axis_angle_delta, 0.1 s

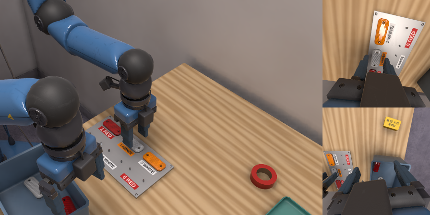R 625 -132 148, 7 1 -100, 0 -100 -1, 94. L 574 113 47, -1 0 -100, -18 -98 0, 42. Camera 945 -380 743, -38 62 -69, 83 56 5

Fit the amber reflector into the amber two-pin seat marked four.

right position: 0.0 0.0 0.0
left position: 3.9 -0.7 0.0; rotation: -0.17 -0.99 0.02 0.3
